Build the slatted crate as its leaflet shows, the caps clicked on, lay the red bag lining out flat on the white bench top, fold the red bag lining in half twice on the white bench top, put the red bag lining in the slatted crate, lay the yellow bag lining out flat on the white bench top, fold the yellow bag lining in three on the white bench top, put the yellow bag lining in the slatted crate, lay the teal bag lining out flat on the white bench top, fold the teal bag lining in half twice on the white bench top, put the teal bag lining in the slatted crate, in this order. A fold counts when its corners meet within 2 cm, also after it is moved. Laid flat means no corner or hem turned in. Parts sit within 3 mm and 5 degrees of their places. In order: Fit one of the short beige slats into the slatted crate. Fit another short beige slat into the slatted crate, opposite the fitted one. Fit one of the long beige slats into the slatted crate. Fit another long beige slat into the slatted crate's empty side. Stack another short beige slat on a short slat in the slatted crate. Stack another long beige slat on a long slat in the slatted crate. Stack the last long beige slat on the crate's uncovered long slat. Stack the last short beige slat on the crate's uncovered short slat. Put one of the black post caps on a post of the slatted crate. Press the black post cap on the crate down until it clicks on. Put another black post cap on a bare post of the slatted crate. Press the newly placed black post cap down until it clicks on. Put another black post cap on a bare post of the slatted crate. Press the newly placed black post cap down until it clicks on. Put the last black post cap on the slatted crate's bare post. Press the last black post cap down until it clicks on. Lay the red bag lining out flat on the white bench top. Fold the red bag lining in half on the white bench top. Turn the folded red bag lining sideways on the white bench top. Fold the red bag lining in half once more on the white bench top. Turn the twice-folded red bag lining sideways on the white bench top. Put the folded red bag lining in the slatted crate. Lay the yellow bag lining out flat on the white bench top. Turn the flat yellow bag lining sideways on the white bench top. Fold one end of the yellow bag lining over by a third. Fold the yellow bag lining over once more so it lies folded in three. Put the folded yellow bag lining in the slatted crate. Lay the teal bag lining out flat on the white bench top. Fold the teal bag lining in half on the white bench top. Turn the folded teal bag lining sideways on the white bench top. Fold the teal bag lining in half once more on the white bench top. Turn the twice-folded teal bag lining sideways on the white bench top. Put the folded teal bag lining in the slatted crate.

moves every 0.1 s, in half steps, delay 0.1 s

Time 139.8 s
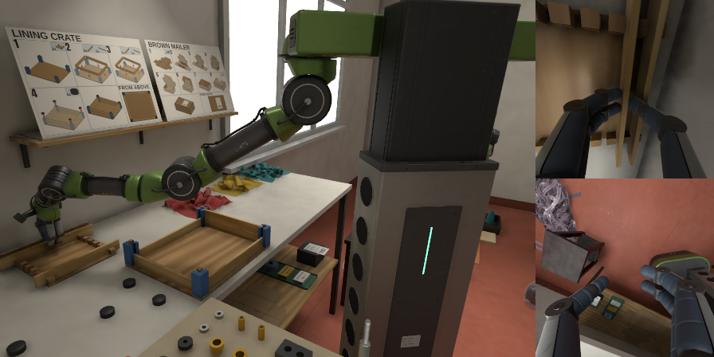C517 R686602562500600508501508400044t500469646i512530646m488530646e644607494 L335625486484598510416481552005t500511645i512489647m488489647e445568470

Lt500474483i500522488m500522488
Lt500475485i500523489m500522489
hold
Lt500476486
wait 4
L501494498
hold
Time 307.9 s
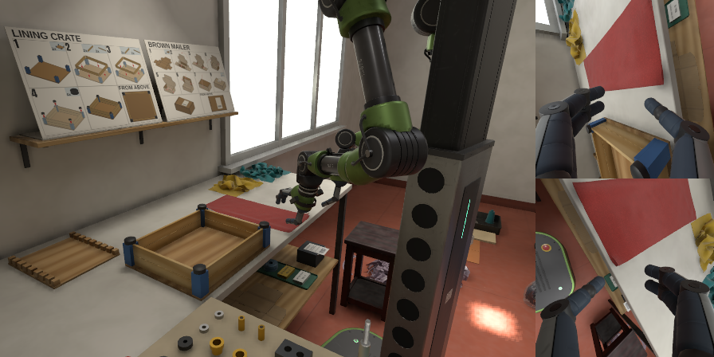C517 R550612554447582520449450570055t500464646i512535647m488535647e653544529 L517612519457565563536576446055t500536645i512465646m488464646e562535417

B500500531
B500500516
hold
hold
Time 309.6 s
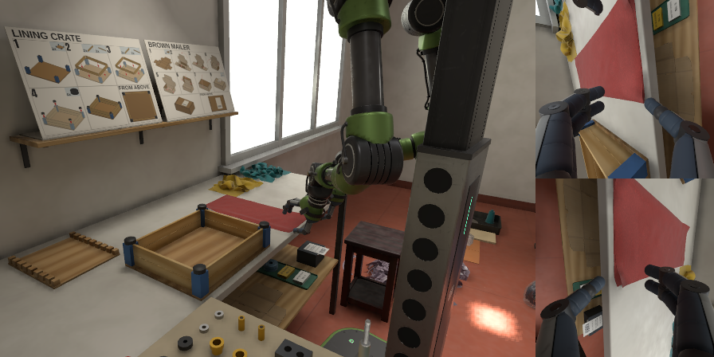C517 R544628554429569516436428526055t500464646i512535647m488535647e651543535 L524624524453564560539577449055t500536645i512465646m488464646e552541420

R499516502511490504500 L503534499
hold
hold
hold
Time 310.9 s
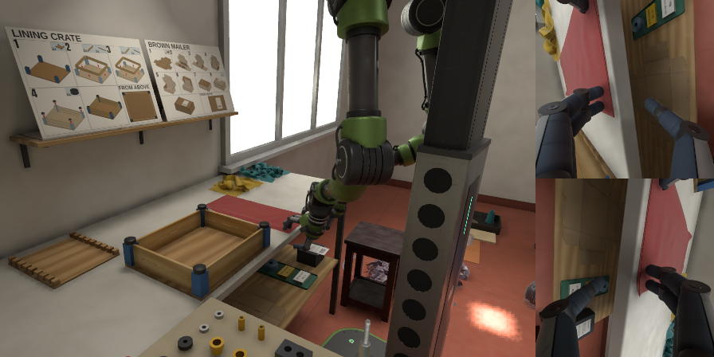C517 R545638555425564517438423514057t500464646i512538647m488537647e649544537 L525638523452564560540577449056t500536645i512462646m488463647e550543426

R530502481 L527500482i500503500m500502500
R524500485t500504500i500495500m500495500 L523498487t500496500i500505500m500505500
R513498492t500512500i500488500m500488500 L513496492t500488500i500512500m500512500
R506496496t500512500i500488500 L505496497i500512500m500512500
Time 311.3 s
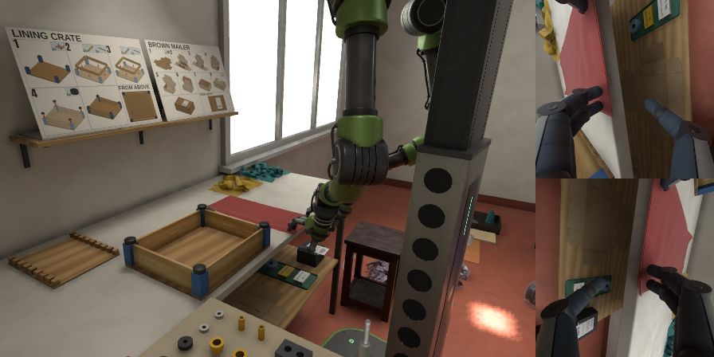C517 R549638552425564517437423514055t500465646i512537647m488537647e652543538 L530638521452564560540577450055t500535645i512462647m488463647e547542424

R501496498t500512500i500488500m500488500 L500496500t500488500i500512500m500512500
R500496500t500509499i500498499m500499499 L498496499t500488500i500499500m500499500
R500496500t500504499i500494499m500495499 L497496501t500497499i500505499m500505499
R498496499t500503500i500498499m500498499 L497496501t500498500m500502499
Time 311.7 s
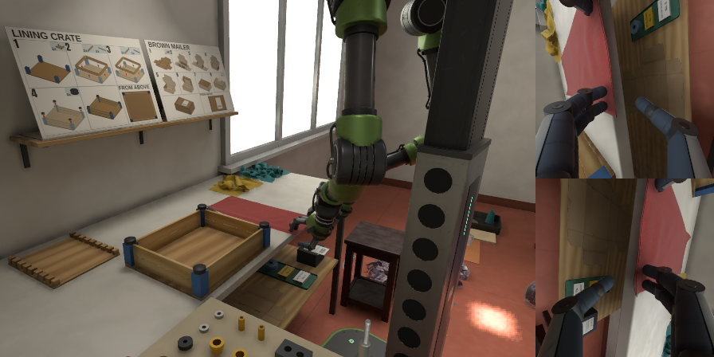C517 R549637552425564517438423514037t500478646i512532648m488531647e653543538 L530637521452564560540577450037t500522645i512468647m488469647e547542423

R496494501t500501500 L497494503t500497500i500513499m500501499
R496494501t500507498i500494499m500494499 L497492503i500512500
R496492501t500503500i500497500m500497500 L497492503i500512500
R496492501i500489500m500489500 L497494503t500497499i500503499m500504500
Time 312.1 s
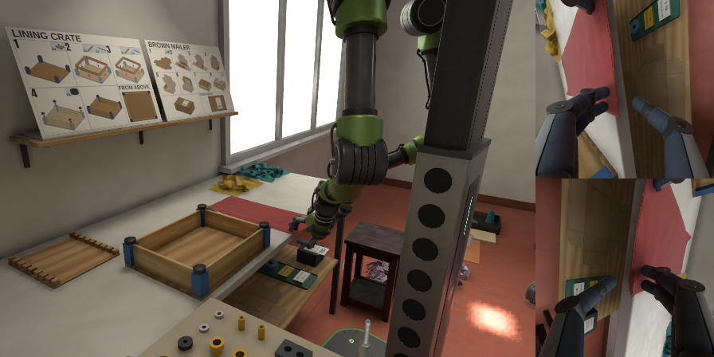C517 R548636552426564517437424514031t500481645i512530647m488529646e653543538 L529636521452564560540577449029t500518645i512472647m488470646e547542423

R496492501t500500501i500489500m500489500 L497494503t500491497i500507498m500510499
R496492501t500499500i500492500m500492500 L497494503t500500501i500502499m500507500
R497494501t500507498i500496499m500497499 L498492506t500502501i500501500m500511500
R497494501t500503501i500496500m500496500 L499492504t500502501i500501500m500500501
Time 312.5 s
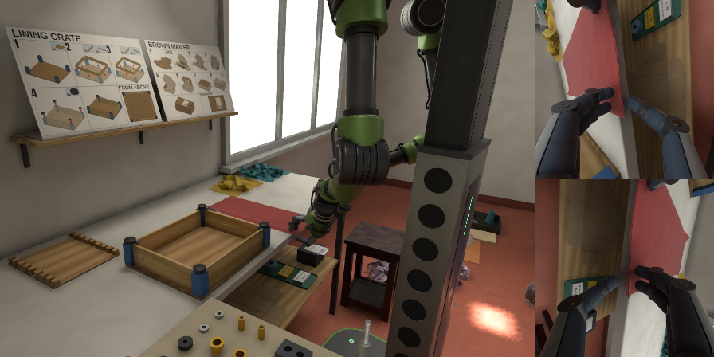C517 R547635552425564517437423514020t500483645i512521647m488521647e652543538 L529635522452564560540576449018t500512644i512478646m488476646e548542423

R497494501t500503501i500495500m500495500 L499492504t500494498i500505499m500503499
R496492501t500502501 L499492504t500495500i500505500m500505500
R496492499t500505500i500495500m500495500 L499492504m500505500
R496492499t500505500i500494500m500494500 L499492504t500498502i500503501
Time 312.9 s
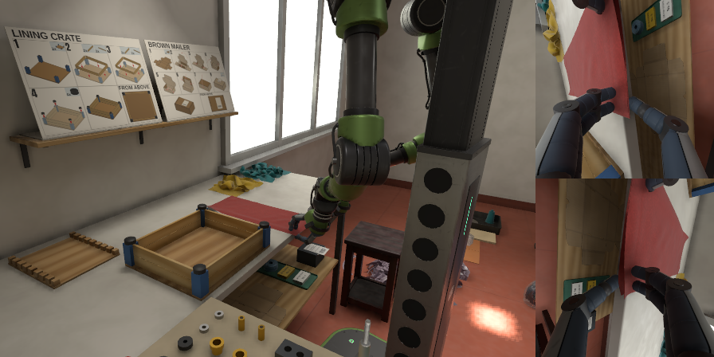C517 R547634552426565517437424514013t500487646i512517647m488517647e652543538 L528634523452565560540576449013t500511644i512481646m488480646e548542423

R498492499t500505500i500494500 L499492502t500496500i500504500m500504500
Rt500505500i500494500m500494500 Lt500495500i500505500m500505500
Rt500501500i500494500m500494500 Lt500494500i500505500
Rt500500499i500493499m500494499 Lt500500499i500505500m500504500
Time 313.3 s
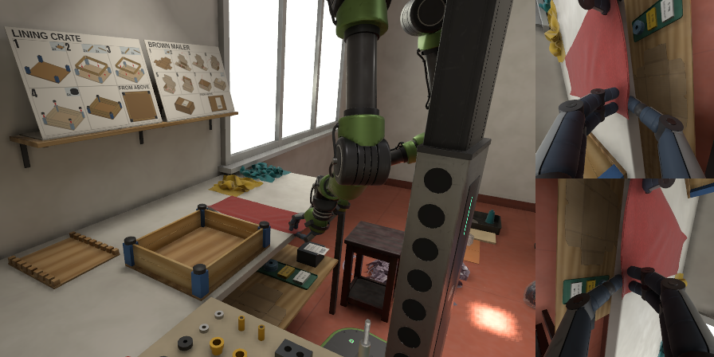C517 R547633552426565517437424514003t500491646i512511647m488511647e653543538 L528633523453565560540576449006t500508646i512485646m488485646e548542423

Rt500500499i500493499m500493499 Lt500501499i500505500m500505500
Ri500492499m500493499 Lt500501499i500505500
Ri500497499m500493499 Li500505500m500505500
Rm500492499 Li500505500m500505500
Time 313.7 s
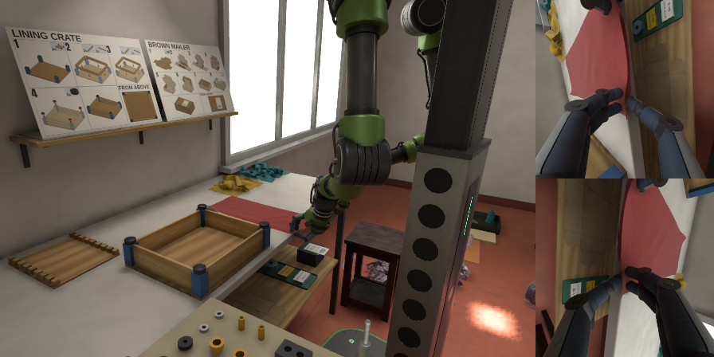C517 R546632552425564517437423514002t500489646i512508648m488508648e653543538 L528633523452564560540576449002t500509645i512490647m488490647e548542423

Rt500506497i500494497m500495497 Li500506500m500506500
Rt500509496i500491496m500492496 Li500507499m500506499
Rt500508497i500492497m500493496 Li500503499m500507499
Rm500493497 Lt500495498i500506498m500505498
R502500501 L501500498t500489495i500510496m500509496
R503494499498502499500 L503494499501498498500t500483492i500515493m500513493
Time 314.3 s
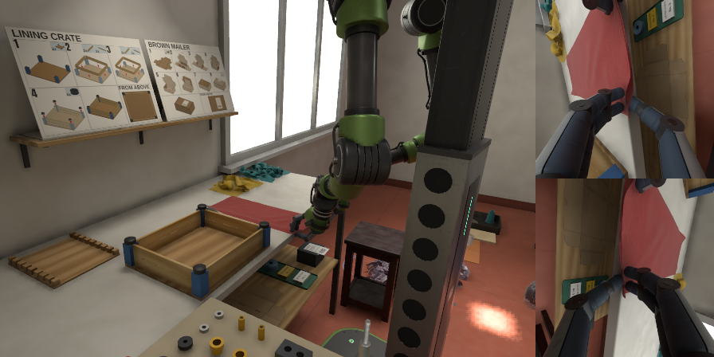C517 R546632552425564517437423514000t500490646i512507647m488507648e653543538 L528632523452564560540577450001t500510646i512491648m488493648e548542423

R505482497497504501500 L504482495m500514493
R510464495495506503500 L507464492503494497500t500484492
R513442494494508504500t500507497i500494498 L511442491506492496500m500513494
R513418492494510504500t500507497i500493497m500493497 L514418490508490496500
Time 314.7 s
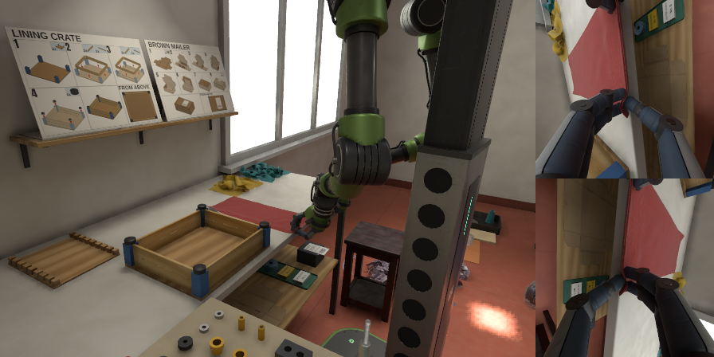C517 R547630552425564518438423517000t500491646i512506647m488506647e654542538 L529630523452564560541577451000t500508645i512494646m488494646e548541421

R515398492496510507500t500508496i500492497m500493497 L514398490510490497500
R513380492495508509500t500509496m500492497 L512382489511490499500
R513370494496508511500i500491496m500492496 L511372491512492502500
R511364493496508511500t500510495i500490496m500491496 L509364492512492502500
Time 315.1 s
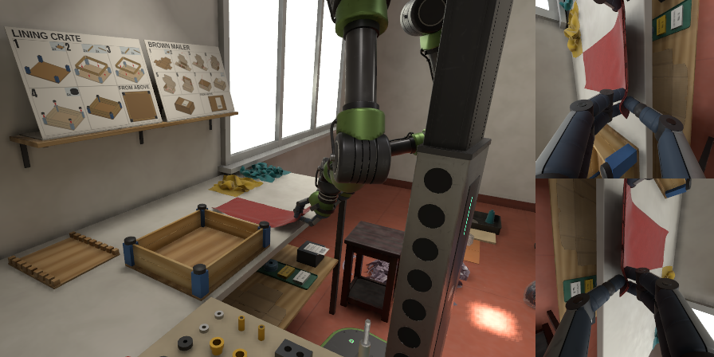C517 R549615550424562520442422522000t500492645i512506647m488505647e662539538 L531615521450562560545578457000t500507645i512494646m488495646e545538414

R510362495498506512500t500511495 L509362492512494502500
R510362495498506512500t500512494i500489495m500490495 L508360494511494504500
R510366495498506512500t500513494 L508366494511494504500
R508378496497506509500i500488495m500489495 L506378496510494501500
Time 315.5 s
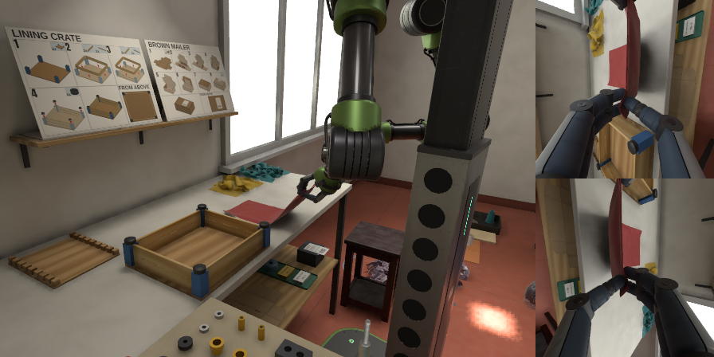C517 R551592549421558521447419526000t500492645i512505647m488505647e671534539 L533592520447558562546581463000t500507645i512494646m488495646e540533408

R500402500494506504500t500514493i500488494 L498402499507494498500
R489440509491504497500m500488495 L487440506499496489500
R475482517486502485500i500488494 L476482515491496482500
R459524526481500475500 L460524524484498471500
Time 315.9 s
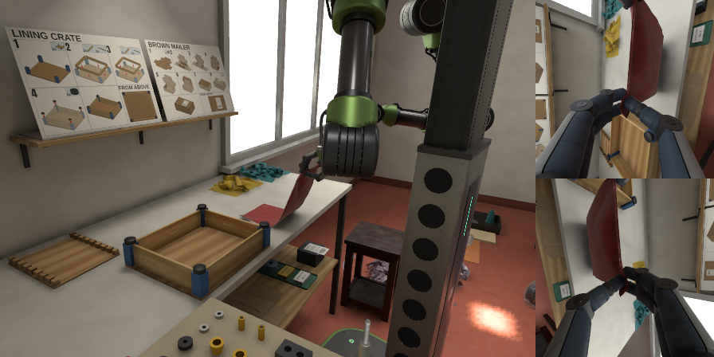C517 R551575549420556522451418530000t500492645i512505647m488505647e673533539 L533575520446556563548582468000t500507645i512494646m488495646e538532406

R449554533478500465500 L449554533480498466500
R438574540474500459500 L438574540476500460500
R435580543474500459500 L435580543476500458500
R435576543477500463500 L435574541477500461500
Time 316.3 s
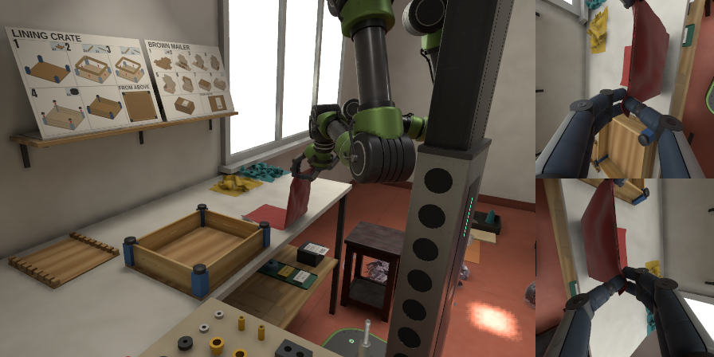C517 R543583554433573514436434540000t500492645i512505647m488504647e648544534 L525584525459573554563566459000t500507645i512494646m488495646e559541422

R445564536481500468500 L444562536481500468500t500486493
R459546526485500476500 L457546526486500478500
R473530516491500484500 L471530516490500486500
L487516506
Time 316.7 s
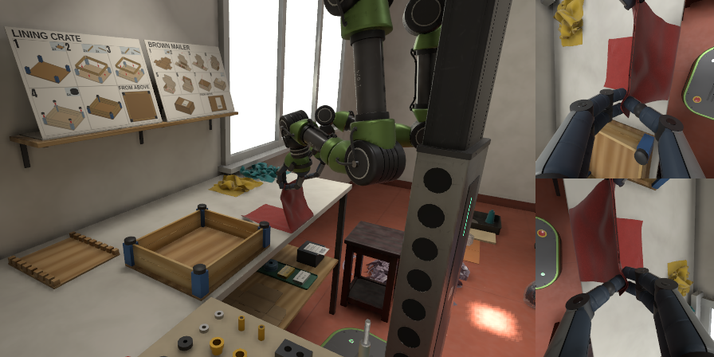C517 R535593560446584506427450546000t500492645i512505647m488504647e633547537 L516593531472584547573550454000t500507645i512494646m488495646e559545436

hold
hold
hold
hold
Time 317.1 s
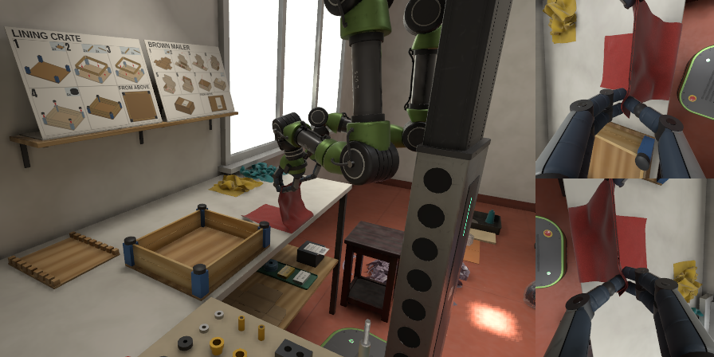C517 R533595561449586504425453547000t500492645i512505647m488504647e629548538 L515595531474586545575547453000t500507645i512494646m488495646e558546440

hold
hold
R491500508498502499500 L489500507501500498500
R478506516 L475504517499502497500
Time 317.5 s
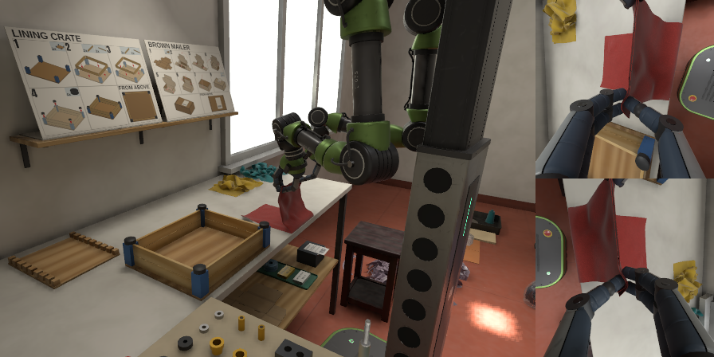C517 R533595561449586504425453547000t500492645i512505647m488504647e629548538 L514595532475586545575547453000t500507645i512494646m488495646e558546440

R461520529497502497500 L457520528497502495500
R447540537496502494500 L444540536496502494500
R440558541496502492500 L438558540496502492500
R437570542496502492500 L435570541496500492500
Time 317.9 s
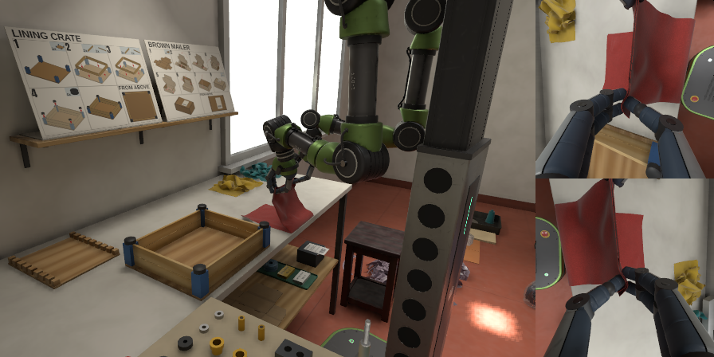C517 R525601566451587503425456549000t500492645i512505647m488504647e619548542 L506601537478587544575544451000t500507645i512494646m488495646e553548450

R440574539494500492500 L438574538494500492500
R443574538494500492500 L441576537494500492500
R445572536493500489500 L446572534493500489500
R450572534492500487500 L449572533492500487500
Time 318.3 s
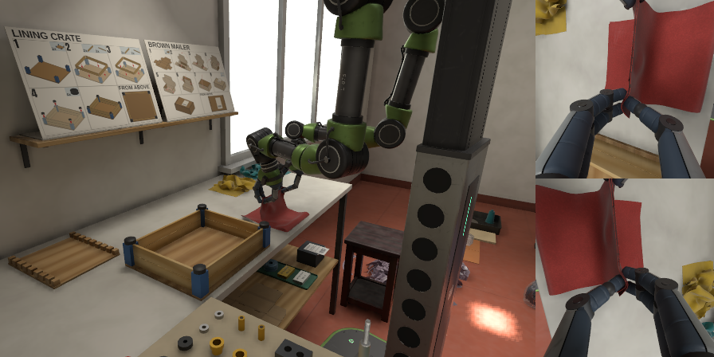C517 R515614573456590500423462551000t500492645i512505647m488504647e605547548 L496614544483590541578538449000t500507645i512494646m488495646e545548462

R454566531492500485500 L454566529490500486500
R459560526492500487500 L459560526489500488500
R468552521493500489500 L468552521492500491500
R478542516 L473542516496500494500
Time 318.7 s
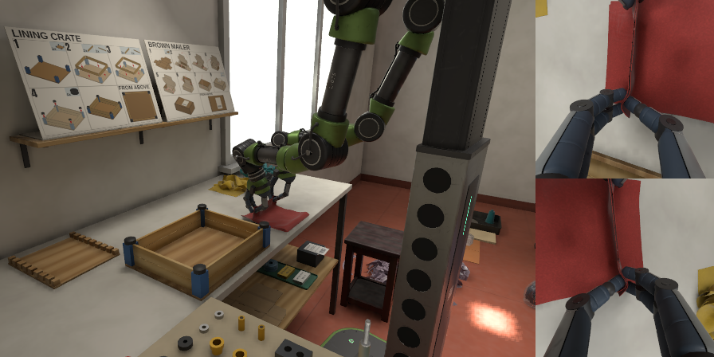C517 R508624577463593495420471552000t500492645i512505647m488504647e590542555 L489624549489593536580529448000t500507645i512494646m488495646e535546473

R483530511 L484530509
R491518508501500498500m500489494 L489518507m500511495
R494508506t500508495i500494496m500494496 L492508504t500492496i500506497m500506497
R494502504t500498499i500504499m500505499 L492502504t500502499i500496499m500496499
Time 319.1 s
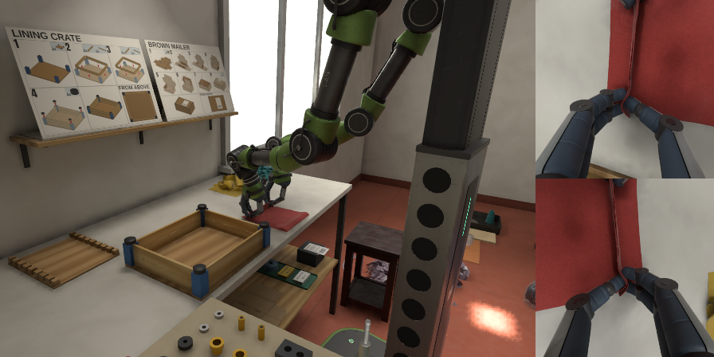C517 R506628579464593495419472552000t500492645i512505647m488505647e585540557 L487628550491593535580528447000t500507645i512495646m488495646e532545477

R494500506t500491501i500511500m500511500 L492500504t500510500i500489500m500489500
R492496506t500489502i500512501m500513501 L492496504t500511501i500489501m500488501
R492488506t500488502i500510501m500510501 L492490506t500510501i500491501m500490501
R490478505501500503500t500495500i500505500m500505500 L489478507501500503500t500504501m500496501
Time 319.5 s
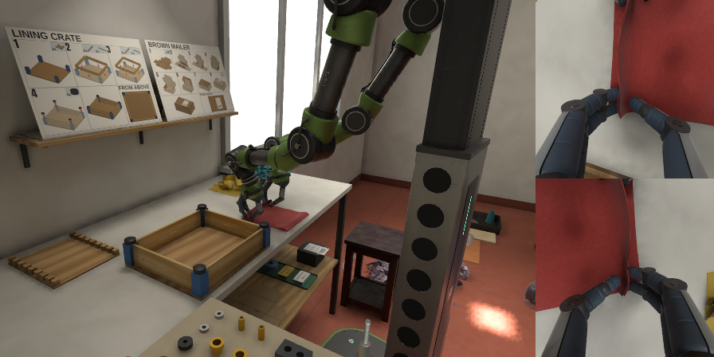C517 R504628580464593495419472552013t500484645i512514647m488515647e583539558 L485628551491593535580528447013t500516645i512485646m488485646e531544478

R487458508504500508500t500499500m500501500 L486458510504500508500i500499500m500499500
R483440511507500511500 L483440511507500511500
R484434509508500513500 L486434510508500513500
R489442507508500513500 L489440507509500511500
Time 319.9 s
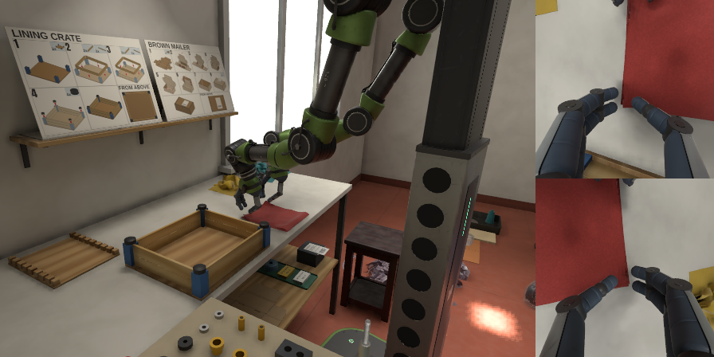C517 R501622582461592497421468552019t500481646i512517646m488517647e584539558 L483622552487592537579532448018t500518646i512483647m488483647e531545478

R494460504 L494460504506500508500
hold
hold
R500498500
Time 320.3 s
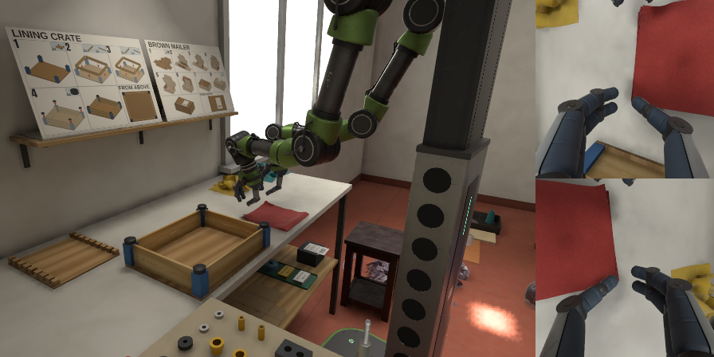C517 R500615583457590500422463551019t500482646i512517646m488517647e588541556 L481616553483590540578537449018t500518646i512483647m488483647e533546475

L500498500
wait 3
R503498499 L503498499
hold
R503498499
hold
L501498498
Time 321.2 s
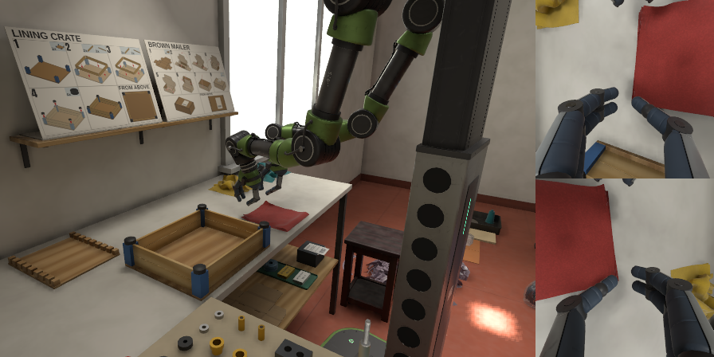C517 R500615583457590500422463551019t500482646i512517646m488517647e588541556 L481615553483590540578537449018t500518646i512483647m488483647e533546475

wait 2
R503500497499510496500t500497500i500503500m500503500 L503498499
R503504497497522490500
R504508495495540484500 L503498499
R506510496495554477500
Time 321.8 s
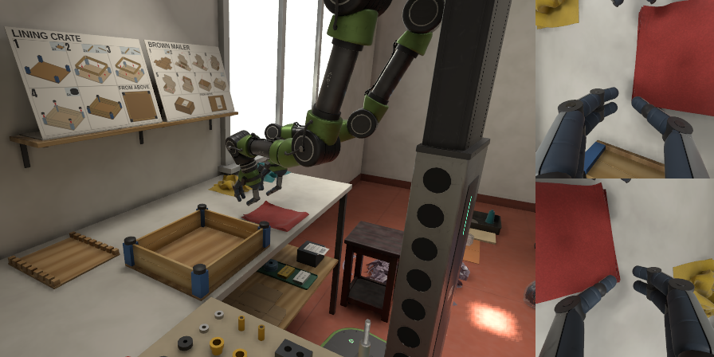C517 R500616582459591502425466556023t500479646i512519646m488519647e587541556 L481615553483590540578537449018t500518646i512483647m488483647e533546475

R506512496498564474500
R508514494498568474500
R508514494502570475500
R508516494505570479500
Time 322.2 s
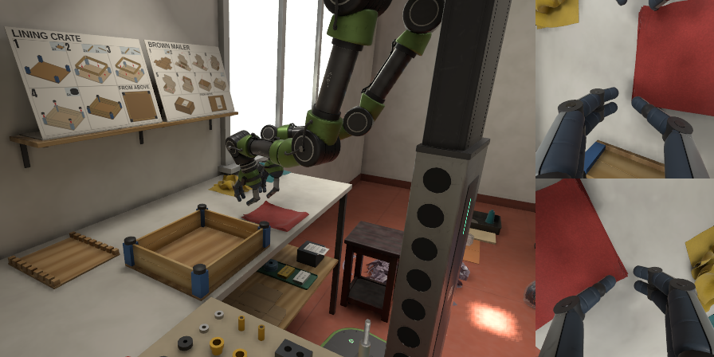C517 R502619582477596513449477583024t500479646i512520646m488520647e583539557 L481615553483590540578537449018t500518646i512483647m488483647e533546475

R508520496506568481500
R505524497510560484500
R504532499508544490500
R503538505504526493500
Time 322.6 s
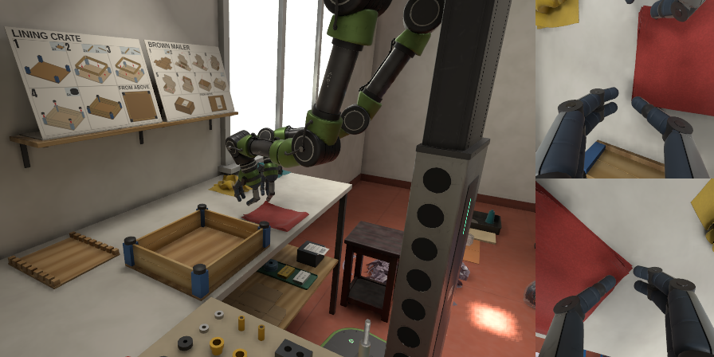C517 R503622582492597522475477594024t500479646i512520646m488520647e580538557 L481615553483590540578537449018t500518646i512483647m488483647e533546475

R499532516
R493522527
R493512532
R493506532
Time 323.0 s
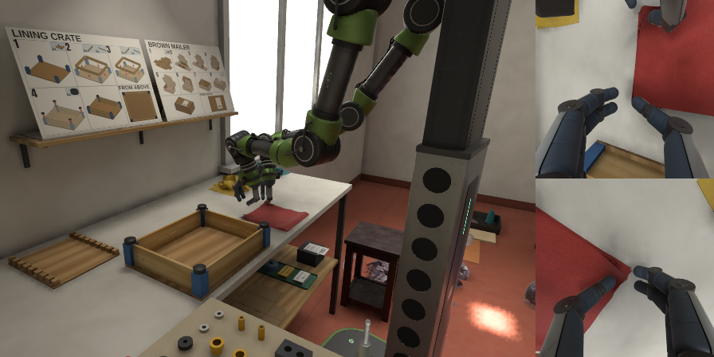C517 R502627585496597524482476595024t500479646i512520646m488520647e576535558 L481615553483590540578537449018t500518646i512483647m488483647e533546475

R495504526
R497504520
R498504512
hold
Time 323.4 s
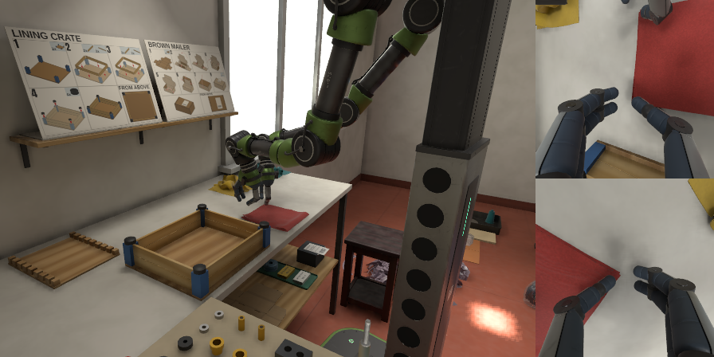C517 R501629589496597524482476595025t500479646i512520646m488520647e571532562 L481615553483590540578537449018t500518646i512483647m488483647e533546475

R502496501
R502488501
R502470501
R503450499
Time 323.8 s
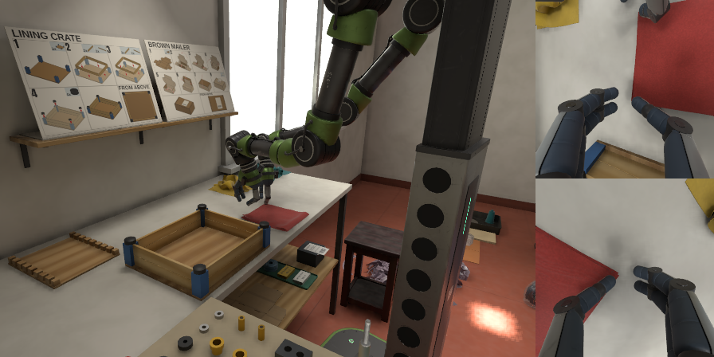C517 R501627590496597524482476595024t500479646i512520646m488520647e572532562 L481615553483590540578537449018t500518646i512483647m488483647e533546475

R503442499
R503448499
R503466499
hold
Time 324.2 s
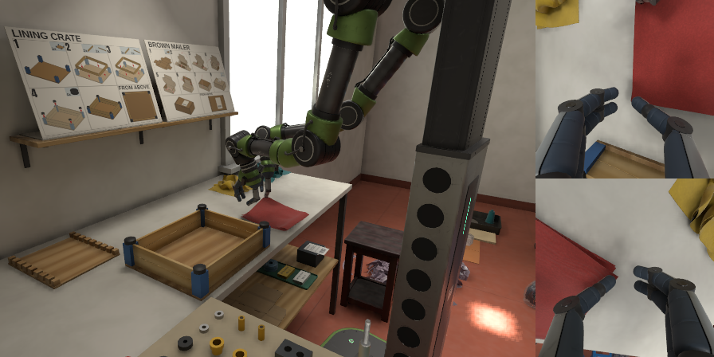C517 R501619590496597524482476595024t500479646i512520646m488520647e576535560 L481615553483590540578537449018t500518646i512483647m488483647e533546475

R503494499500502500500
hold
hold
hold
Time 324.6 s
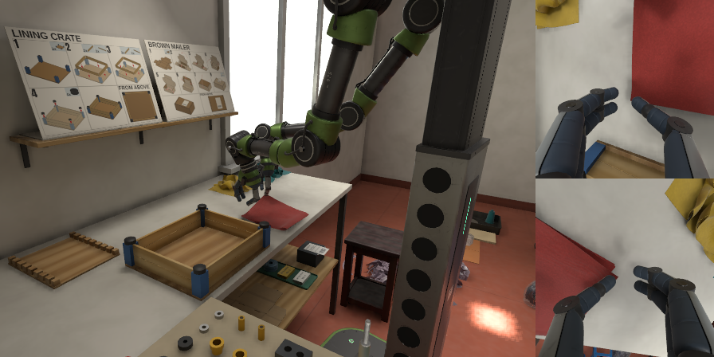C517 R501618590496597524483476596024t500479646i512520646m488520647e576535560 L481615553483590540578537449018t500518646i512483647m488483647e533546475

R502498501t500492500i500508500m500508500
R501498503t500483500i500517500m500517500
R501498504t500476500i500524500m500524500
R500496506t500477500i500524500m500524500
R499496508
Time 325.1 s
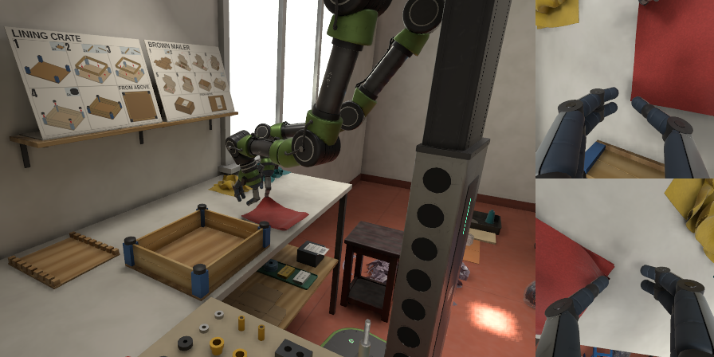C517 R501618590496597524483476596060t500461646i512537647m488537647e576535561 L481615553483590540578537449018t500518646i512483647m488483647e533546475

R499496508
R499496508497500501500
R499496508
R501496509
